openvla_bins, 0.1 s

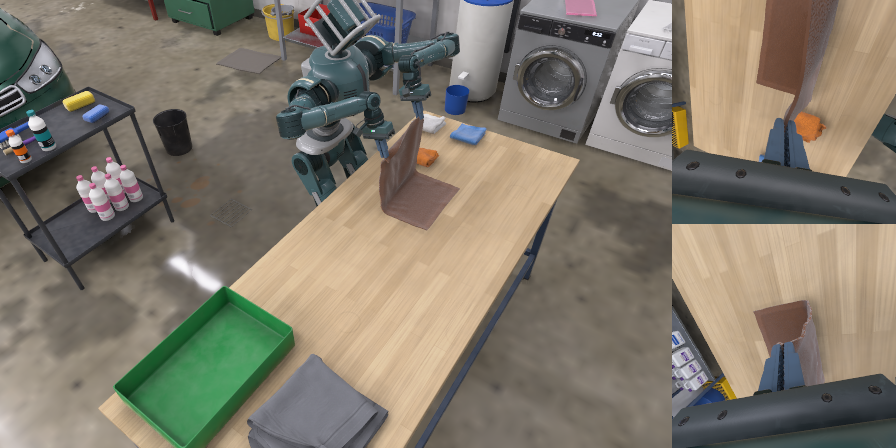R 177 -255 1805, 30 80 52, -75 -14 65, 4. L 327 -422 1933, 29 80 52, -76 -15 64, 3. Base. Camera 1350, -4 -72 -69

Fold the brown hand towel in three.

128 128 128 128 128 128 2 128 128 128 128 128 128 1 128 128 128
